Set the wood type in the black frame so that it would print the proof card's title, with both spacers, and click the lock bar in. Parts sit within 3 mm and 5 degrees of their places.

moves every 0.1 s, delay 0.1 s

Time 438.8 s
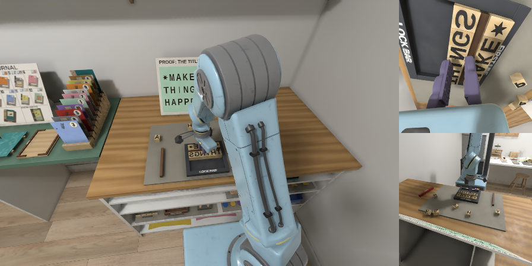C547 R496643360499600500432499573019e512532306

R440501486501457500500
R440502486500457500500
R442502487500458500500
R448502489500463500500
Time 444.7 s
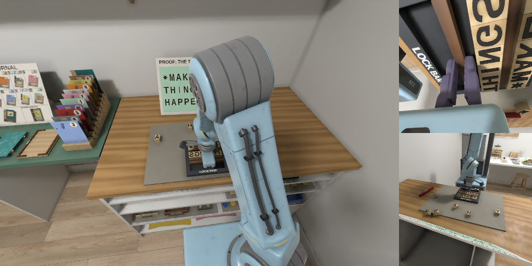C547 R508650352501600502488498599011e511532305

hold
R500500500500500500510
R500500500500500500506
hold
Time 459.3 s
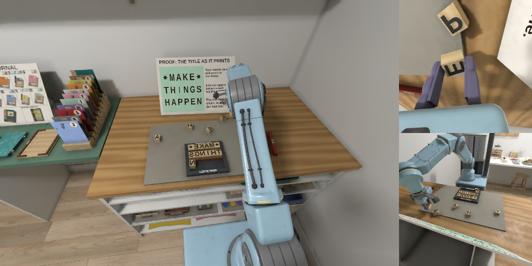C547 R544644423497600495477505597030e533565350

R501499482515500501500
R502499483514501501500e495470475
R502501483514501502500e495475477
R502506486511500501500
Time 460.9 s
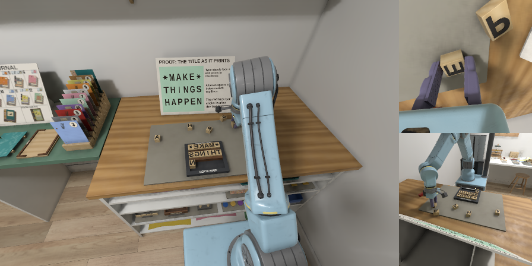C547 R546650413496598519478480596038e531551340

hold
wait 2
R500494499
R501487498499500500497
R501481499494500499500
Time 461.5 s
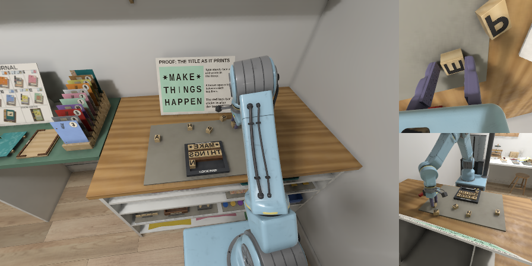C547 R546647413496598519478481596038e531550338

R500481502489500497500
R499492504488500497500
R500503504490500497500
R500506502494500498500
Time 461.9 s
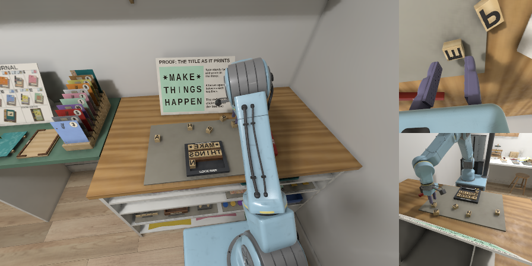C547 R546644414500600503478497597035e528555342

hold
hold
hold
R500506500
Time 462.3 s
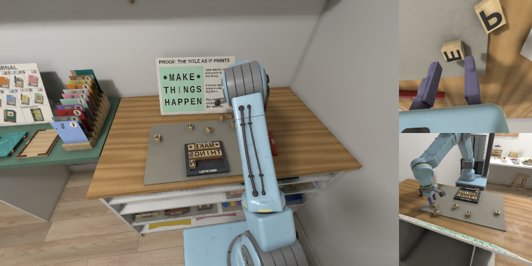C547 R545644414500600501478499598035e528556343

R500511499
R500513499500499501500
R499510499
R500506499
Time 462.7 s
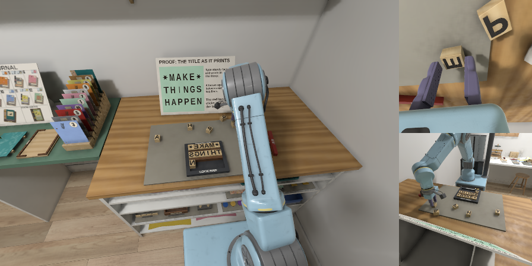C547 R545649413499600501477499597035e528557344

hold
R501500499
R501500500500500500465
hold
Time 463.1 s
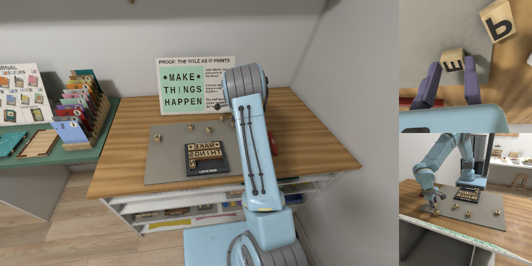C547 R546650413499600501477499597033e529557344

R500500500
hold
hold
hold
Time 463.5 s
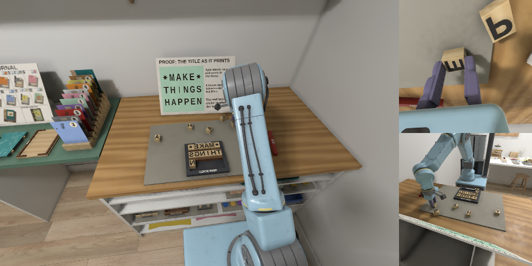C547 R546650413500600501477499597029e529557344

R500494500
R499487499
R497476496
R492472489500501499500
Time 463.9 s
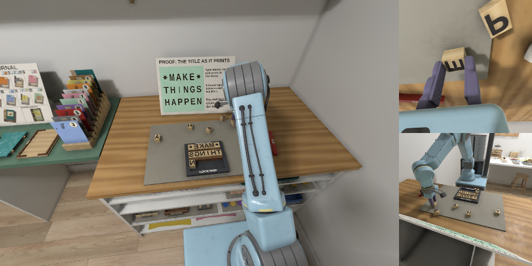C547 R545644412500600501477499597029e528554342

R479478472500502500500
R467490455500502500500
R461496447500503500500
R460499446500503500500
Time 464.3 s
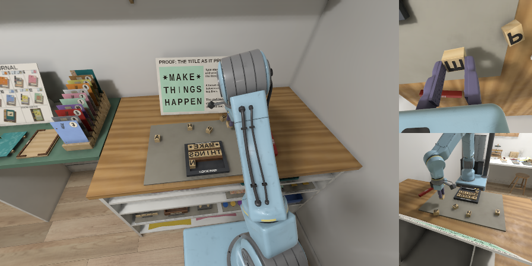C547 R532638395500600502481498598029e521542327

R461500446499502500500
R461500445499503500500
R459500444500503500500
R460500446500502499500
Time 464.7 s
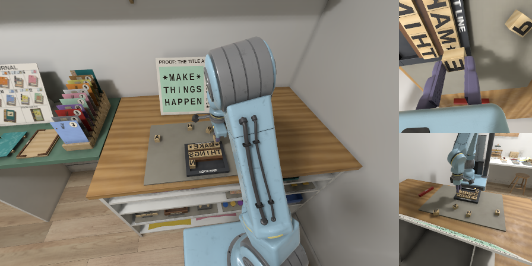C547 R515638371499600502485498599029e515532309

R463500450499502500500
R466502454499503500500
R477506468
R489509485
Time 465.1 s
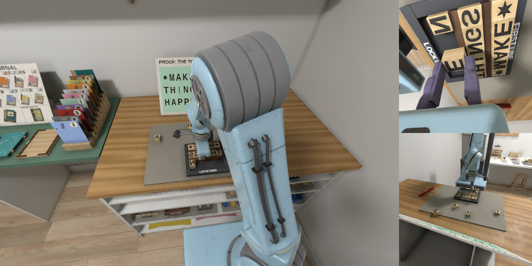C547 R501639352500600502488498599029e512528296

R497507495
hold
hold
hold
R499505501
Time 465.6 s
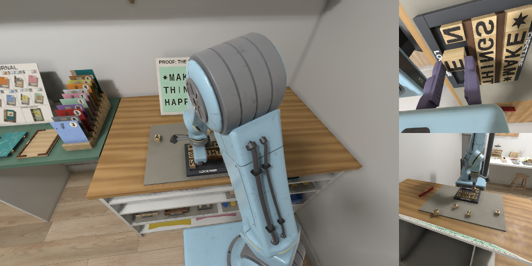C547 R500641351500600501488499599029e511529296

R499510501
R498513502499501500500
R497514502499501501500
R497512502
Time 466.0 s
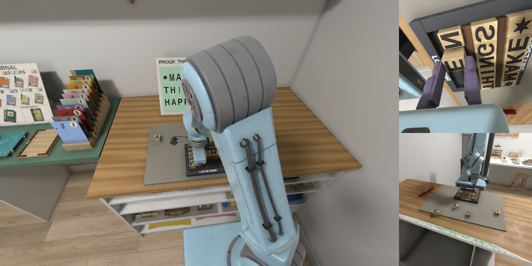C547 R499645351500600500489500599029e508531301

R498507501
R498504502
R498502502501500500510
R498501501501500500507
